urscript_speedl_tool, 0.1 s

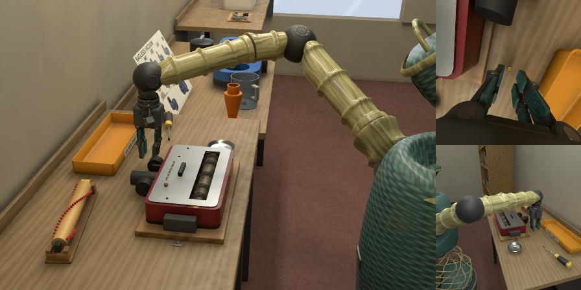R -193 737 1444, -2 100 0, -99 -2 13, 26. Camera 744, 1 44 90, 100 -2 0

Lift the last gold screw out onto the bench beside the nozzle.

speedl(in_tool([0.042, 0.009, -0.222, -0.98, -0.14, 0.00]), a=5)
rq_move(196)
